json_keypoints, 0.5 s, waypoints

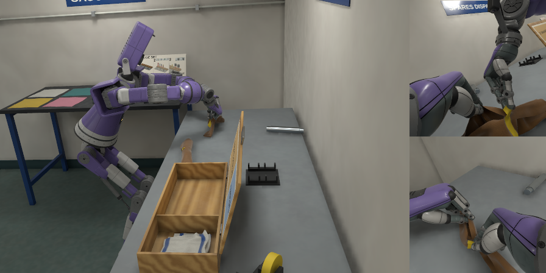R 565 -10 937, -45 39 -80, 88 35 -32, 0, tips 15 41 125, 16 53 126, 6 45 63, -10 43 56. L 597 42 950, 39 -41 -83, -80 30 -52, 0, tips 13 -41 125, 17 -52 126, 6 -45 63, -10 -43 56. Base. Camera 795 -2041 1628, -12 92 -37, 99 11 -6
{"right": {"points": [618.5, -56.5, 1033.1, 555.7, -13.2, 939.9, 573.3, -6.3, 933.4], "thumb": [15.2, 41.0, 124.9], "index": [16.4, 53.2, 126.1], "middle": [6.4, 44.8, 62.8], "ring": [-9.9, 43.0, 55.8]}, "left": {"points": [550.4, 90.9, 1049.6, 588.9, 45.2, 945.0, 604.9, 39.1, 955.5], "thumb": [13.2, -41.3, 124.7], "index": [16.9, -52.4, 125.9], "middle": [6.3, -45.1, 62.6], "ring": [-9.8, -43.1, 55.6]}, "base": [0.0, 0.0, 0.000]}

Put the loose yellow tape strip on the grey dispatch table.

{"right": {"points": [600.3, -65.3, 1054.8, 537.4, -22.0, 961.6, 555.0, -15.1, 955.1], "thumb": [18.8, 73.9, 107.7], "index": [22.5, 19.6, 108.2], "middle": [6.4, 44.3, 63.1], "ring": [-9.9, 42.8, 56.0]}, "left": {"thumb": [18.8, -75.3, 107.8], "index": [23.0, -18.4, 106.5], "middle": [6.3, -45.1, 62.5], "ring": [-9.8, -43.2, 55.6]}, "base": [0.0, -0.1, 0.000]}
